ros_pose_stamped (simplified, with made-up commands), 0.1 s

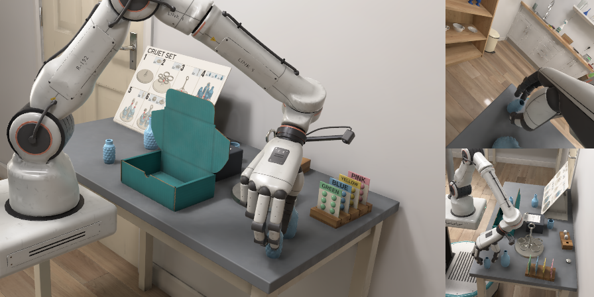R 335 -447 854, 0 -1 -100, -97 -24 0, 44, tips 22 34 177, 34 99 178, 9 99 178, -14 57 93, -31 55 84. Base. Camera -476 -986 1388, 71 62 -35, 68 -73 8
pose: {position: {x: 0.3350, y: -0.4474, z: 0.8543}, orientation: {x: 0.786, y: -0.618, z: 0.003, w: 0.001}}
gripper: {position: 0.0440}
thumb: {thumb_x: 0.0216, thumb_y: 0.0337, thumb_z: 0.1765}
index: {index_x: 0.0340, index_y: 0.0991, index_z: 0.1778}
middle: {middle_x: 0.0091, middle_y: 0.0989, middle_z: 0.1776}
ring: {ring_x: -0.0137, ring_y: 0.0570, ring_z: 0.0933}
little: {little_x: -0.0306, little_y: 0.0550, little_z: 0.0843}
base: {forward: 0.0000, left: 0.0000, turn_left: 0.000}

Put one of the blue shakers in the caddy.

pose: {position: {x: 0.3351, y: -0.4476, z: 0.8546}, orientation: {x: 0.786, y: -0.618, z: 0.004, w: 0.001}}
gripper: {position: 0.0354}
thumb: {thumb_x: 0.0216, thumb_y: 0.0386, thumb_z: 0.1765}
index: {index_x: 0.0339, index_y: 0.0950, index_z: 0.1778}
middle: {middle_x: 0.0091, middle_y: 0.0948, middle_z: 0.1776}
ring: {ring_x: -0.0141, ring_y: 0.0574, ring_z: 0.0934}
little: {little_x: -0.0303, little_y: 0.0549, little_z: 0.0843}
base: {forward: 0.0001, left: 0.0000, turn_left: 0.000}
